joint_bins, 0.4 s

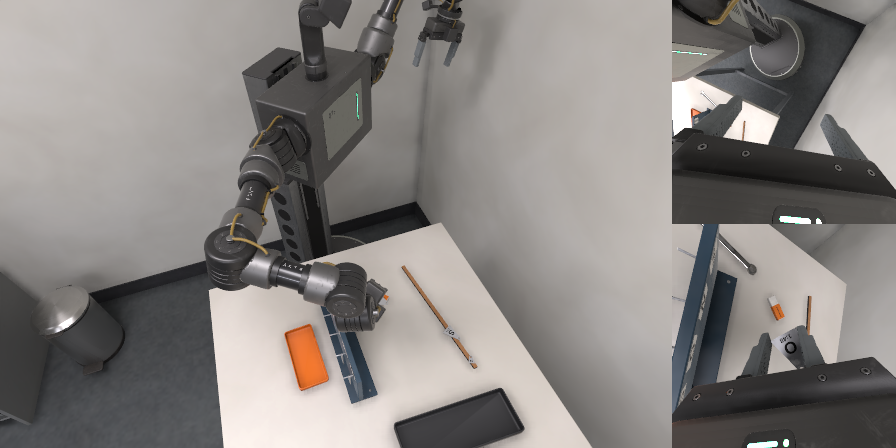R joints 106 67 -115 94 -69 45 129, 440 -402 148, -16 63 -75, 22 77 60, 37. L joints -7 138 47 127 -60 70 140, 293 269 439, -19 -19 -96, 53 80 -27, 110. Torso joints 704. Base. Camera 705 -869 1029, -40 54 -74, 85 52 -8

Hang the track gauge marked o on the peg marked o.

143 169 126 119 119 136 55 72 128 128 128 128 128 128 129 255 128 128 128 128
